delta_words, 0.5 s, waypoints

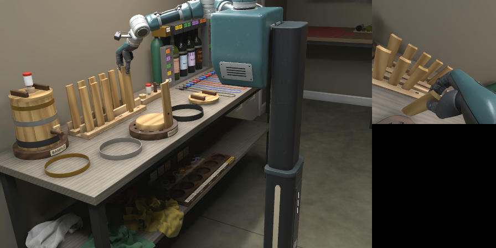R -286 407 1677, -1 100 0, -72 -1 69, 7, tips 15 36 125, 23 58 125, 6 57 126, -10 43 56, -22 42 51. Base. Camera 676, -2 37 93, 100 4 0

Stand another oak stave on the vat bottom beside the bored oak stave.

R right 124 down 5 near 141 tipnear 1 cw 19 tipright 1 close 7t501516495i499493498m499492497r500500500l500500500
